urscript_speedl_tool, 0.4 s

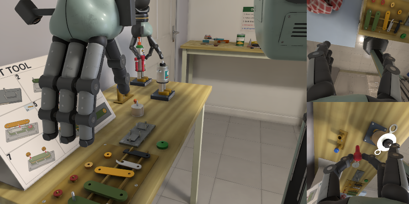R -51 214 1034, 0 100 0, 100 0 6, 17, tips 0 -18 145, 23 85 143, 0 16 146, -23 82 143. L -73 122 288, 0 100 0, 30 0 96, 126, tips 0 76 145, 23 -74 147, 0 -74 147, -23 -74 147. Base. Camera 1269, -1 39 92, 100 1 0

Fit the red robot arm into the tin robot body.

speedl(in_tool([-0.040, 0.142, -0.049, -0.01, 0.01, 0.93]), a=5) # right
rq_move(251) # right
set_thumb([0.000, 0.000, 0.000]) # right
set_index([0.000, 0.000, 0.000]) # right
set_middle([0.000, 0.000, 0.000]) # right
set_ring([0.000, -0.006, 0.002]) # right
speedl(in_tool([0.000, 0.000, 0.000, 0.00, 0.00, 0.00]), a=5) # left
rq_move(0) # left
set_thumb([0.000, 0.000, 0.000]) # left
set_index([0.000, 0.000, 0.000]) # left
set_middle([0.000, 0.000, 0.000]) # left
set_ring([0.000, 0.000, 0.000]) # left
set_base([0.000, 0.000, 0.000])
